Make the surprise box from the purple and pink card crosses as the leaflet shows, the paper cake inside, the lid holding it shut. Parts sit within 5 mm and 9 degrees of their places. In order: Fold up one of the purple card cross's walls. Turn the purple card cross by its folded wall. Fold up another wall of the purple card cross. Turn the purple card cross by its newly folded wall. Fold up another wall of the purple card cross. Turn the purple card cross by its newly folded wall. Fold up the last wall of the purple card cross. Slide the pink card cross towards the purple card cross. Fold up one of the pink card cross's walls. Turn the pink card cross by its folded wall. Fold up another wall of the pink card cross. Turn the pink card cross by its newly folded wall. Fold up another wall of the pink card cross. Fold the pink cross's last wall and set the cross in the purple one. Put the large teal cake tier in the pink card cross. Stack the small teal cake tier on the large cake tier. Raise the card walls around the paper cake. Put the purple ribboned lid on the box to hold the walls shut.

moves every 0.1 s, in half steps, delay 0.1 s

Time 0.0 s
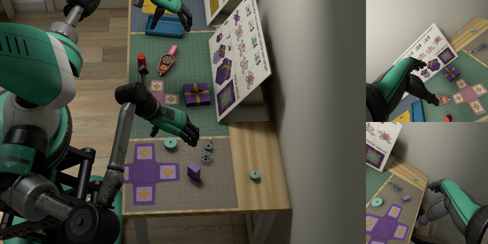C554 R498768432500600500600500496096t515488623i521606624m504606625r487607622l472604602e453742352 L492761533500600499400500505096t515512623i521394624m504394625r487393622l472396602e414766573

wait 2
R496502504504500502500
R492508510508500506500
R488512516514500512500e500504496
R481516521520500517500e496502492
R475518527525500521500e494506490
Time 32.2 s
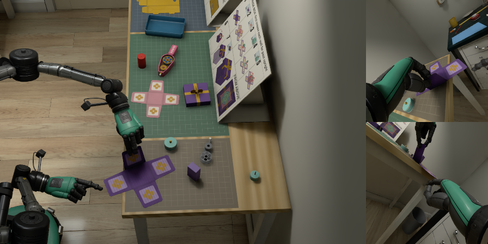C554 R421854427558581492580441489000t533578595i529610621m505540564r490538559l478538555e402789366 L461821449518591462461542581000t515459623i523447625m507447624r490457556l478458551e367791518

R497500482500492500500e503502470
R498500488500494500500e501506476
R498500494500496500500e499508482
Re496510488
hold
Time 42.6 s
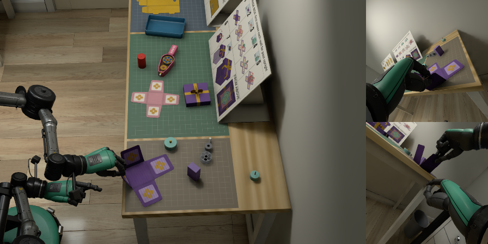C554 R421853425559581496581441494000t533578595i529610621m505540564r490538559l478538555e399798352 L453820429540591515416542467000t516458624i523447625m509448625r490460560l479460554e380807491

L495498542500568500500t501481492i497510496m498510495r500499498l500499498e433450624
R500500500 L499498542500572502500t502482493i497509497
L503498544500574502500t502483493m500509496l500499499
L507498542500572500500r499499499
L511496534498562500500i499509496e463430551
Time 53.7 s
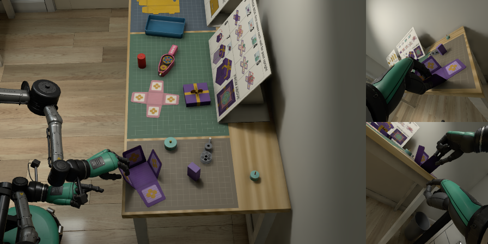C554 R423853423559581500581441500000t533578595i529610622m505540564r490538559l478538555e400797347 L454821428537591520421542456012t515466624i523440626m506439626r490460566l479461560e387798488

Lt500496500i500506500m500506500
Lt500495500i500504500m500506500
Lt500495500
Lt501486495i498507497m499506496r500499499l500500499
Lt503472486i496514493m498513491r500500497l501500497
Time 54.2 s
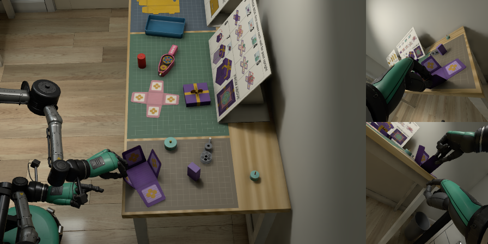C554 R423853423559581500581441500000t533578595i529610622m505540564r490538559l478538555e400797347 L454821428537591520421542456000t515462625i524448626m507448626r490460566l479461560e387798488

Lt506462477i495520490m498518487
Lt506464478m497517489r500500497l501499497
Lt505463478i496520490m496518489r500500497l501500497
Lt505464479i495521490r500500497l500500498
Lr500500497l500500498
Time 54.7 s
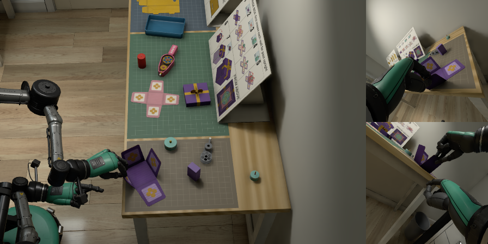C554 R423853423559581500581441500000t533578595i529610622m505540564r490538559l478538555e400797347 L454821428537591520421542456000t515459624i523449625m506449625r491460562l479461556e387798488

L498498502500502500500t505466481i495519491m498517490r500500497l500500498
R496500506500504500500 L496496506500510500500t504471485i495515492m499514492l500499498
R494498512500508500500e490524514 L494494512500522500500t504474488i496513494m499513493r499499498l500499498
R492498514500510500500e486530516 L491496524500542500500t503476489i495511495m499512493
R494500512500510500500e486528516 L489496536500558500500t504478490i495508496m501511494r500499499l500499499
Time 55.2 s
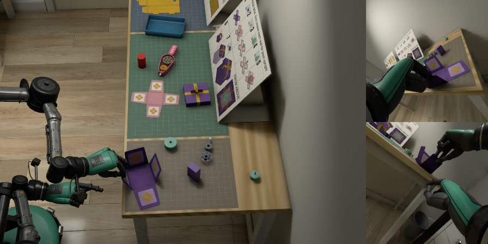C554 R422853424559581499581441499000t533578595i529610622m505540564r490538559l478538555e399799349 L454821428538591518419542460000t515460624i526451625m505448625r491460558l479460553e386797492

R496498508 L491496542500568500500t504479492m501510495r500499499l500499499e427456622
R498500504500504500500 L497498542500572500500t503480492m498509495e417444616
L501498542500574502500t503481493i497510496r500499499l500499499
L503498540500574502500t503482493m500509496r500499499
L507498536498564500500m500508496r500499499
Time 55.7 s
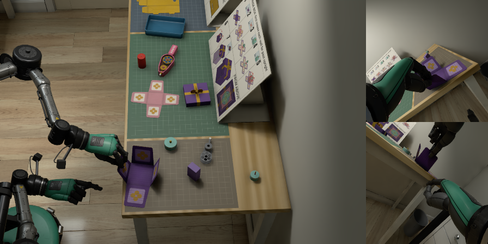C554 R421853426558581495581442493000t533578595i529610622m505540564r490538559l478538555e397803351 L452821438541591494410542515000t514460624i524449625m505449625r490458557l478458551e367786520

L511496530498554500500r499499499e471446531
R500498498 L513498526498548500500e492442518
L515496520498540500500
L514496516498530500500t503483493
L514496514500526500500e510484496
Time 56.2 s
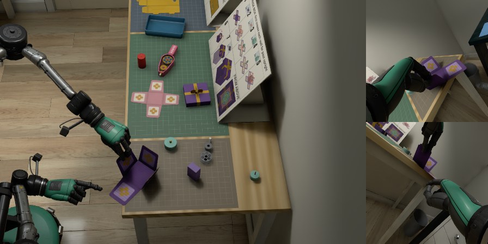C554 R421853425558581495581442493000t533578595i529610622m505540564r490538559l478538555e397803351 L454821445533591475428542555000t514460624i523449625m505448626r490457556l478458551e360773528

L512498512500526500500e508506494
L512500510500530500500e508524492
L516502512500536500500
L518502512498540500500
L514500508498534500500
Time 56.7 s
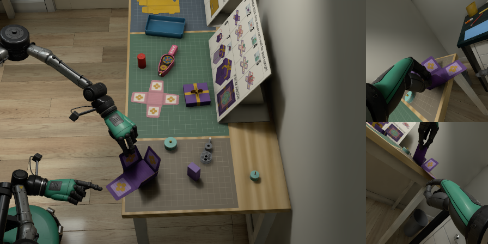C554 R421853425558581495581441493000t533578595i529610622m505540564r490538559l478538555e397803351 L457820448527591468442542570000t514460624i523449625m505449625r490457556l478458551e363775526

L510500504498524498500
L506500502500514498500
L502502500500508500500
hold
hold
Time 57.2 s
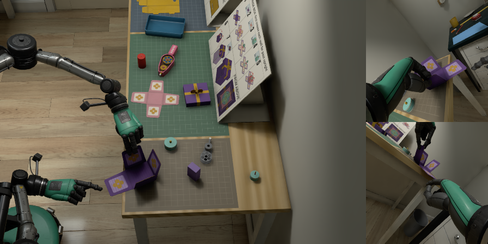C554 R421853425558581495581441493000t533578595i529610622m505540564r490538559l478538555e397803351 L460821449519590462460543581000t514460624i523449625m505449625r490457556l478458551e368779522

L500500500502500500500
hold
hold
R526498511500496500500e494508492
R548496517500494498500e488516486
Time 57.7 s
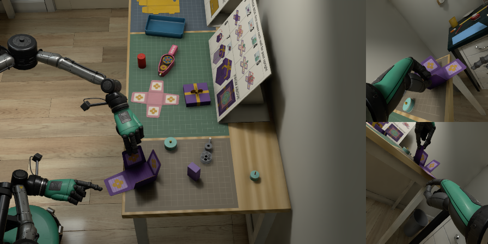C554 R421853425558581495581441493000t533578595i529610622m505540564r490538559l478538555e397803351 L460821449519591462460542582000t514460624i523449625m505449625r490457556l478458551e368779522

R544492513500494498500e490512484
R526482509e496504486
R512466504502496502500
R504454500
R504446498500494504500
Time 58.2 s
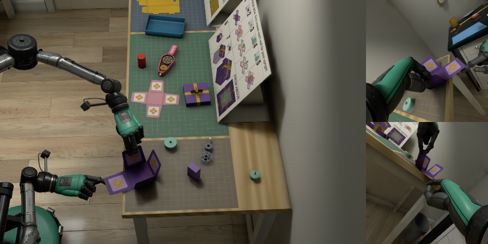C554 R430849428558581497581442497000t533578595i529610622m505540564r490538559l478538555e396804348 L460821449519591462460542581000t514460624i523449625m505449625r490457556l478458551e368779522

R508442498500490508500
R522442495500480514500i500501499e519456455
R536440491497472520500e520442439
R548444491497466526500i500500499e514436430
R556452494495462532500
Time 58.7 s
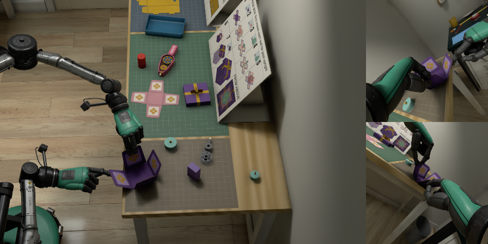C554 R433836428552586503585448506000t533578595i529610621m505540564r490538559l478538555e400795338 L460821449518591462460542581000t515460624i523449625m505449625r490457556l478458551e368780522

R564466496491460534500
R570480500491462534500i499499501
R566498508491472530500
R556512514491486526500e515474524
R542524515493494520500i500502500
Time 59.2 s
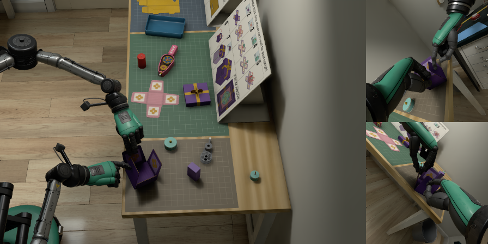C554 R449828427523597509589475538000t533578595i529609621m505540564r490538559l478538555e402781328 L460821449519591462460542581000t515460624i523449625m505449625r490457556l478458551e368779522

R530528513496500514500
R518532506496500508500
R508528502i501502499 L500498500500502500500
R502518500
hold
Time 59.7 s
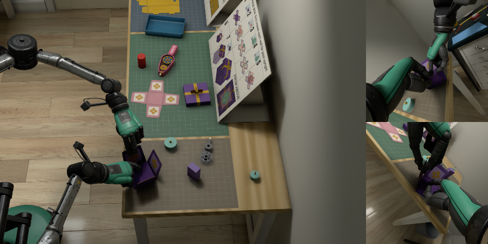C554 R456836430509600504590491543000t533578595i529611621m505540564r490538559l478538555e404781335 L460821449518591462461542582000t515460624i523449626m505449625r490457556l478458551e368779522

hold
Ri500499500
hold
Ri499498500
Ri499498501
hold
R500500498498502502500i499498501
R502480498496502506500i500497501
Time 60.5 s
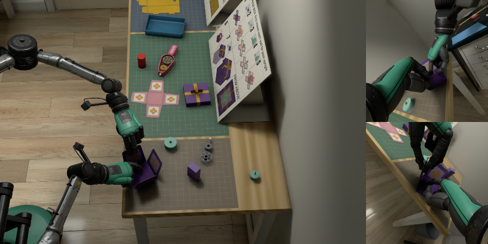C554 R456836430509599505590489543000t533578595i529611621m505540564r490538559l478538555e404781335 L460821449518591462461542582000t515460624i523449626m505449625r490457556l478458551e368780522

R504456498494500512500
R504424500492500516500e512452514
R504406500491500520500i500501500e513444520
R504412500492500518500e511452520
R500440496494500514500e508468516
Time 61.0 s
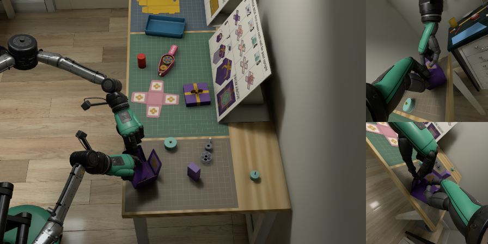C554 R457822430499600499590501543000t533578595i529609622m505540564r490538559l478538555e406773338 L461821449518591462461542582000t515460624i523449626m505449625r490457556l478458551e368779521

R486476492
R472506485
R459522479
R451522477
R445516476
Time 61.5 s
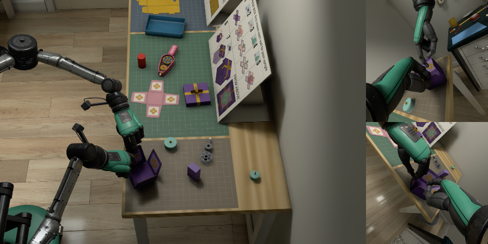C554 R452817427493600497590508543000t533578595i529610622m505540564r490538559l478538555e406770336 L460821449518591462461542582000t515460624i523449626m505449625r490457556l478458551e368780522

R445508476498500502500
R459498481
R476486489
R488468496e500480494 Lt502483493m500507496
R488462496500502498500
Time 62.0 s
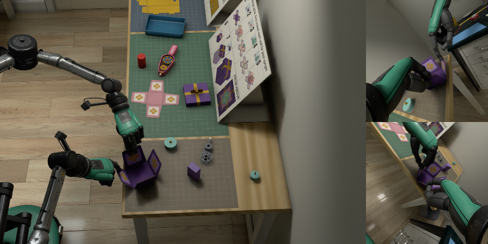C554 R441818422492600496590508543000t533578595i529610622m505540564r490538559l478538555e404772329 L460821449518591462461542582000t515460624i523449625m505449625r490457556l478458551e368780522

R458490487506510484500
R425530478511520470500
R417560478513528460500
R430574488513532456500
R454592505511532454500e503568544
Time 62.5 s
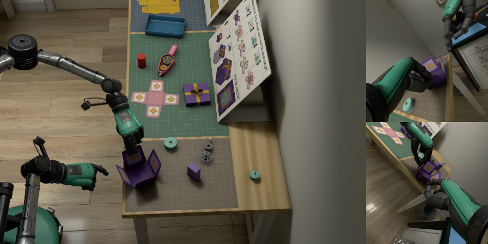C554 R429819418511599502595488531000t533578595i529610622m505540564r490538559l478538555e401774323 L460821449518591462461542582000t514460624i523449625m506449625r490457556l478458551e368780522

R473604519509532454500e506578576
R485610528505532456500e501584596
R489604528503528458500e489584600
R491582524501520466500
R496556518501514478500
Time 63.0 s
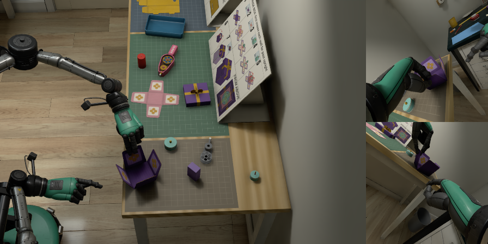C554 R422845422550587501587450502000t533578595i529610622m505540564r490538559l478538555e400794341 L461821450518591462461542582000t514460624i523449625m506449625r490457556l478458551e368779522

R498530510500508490500e483534526
hold
hold
hold
L514498500
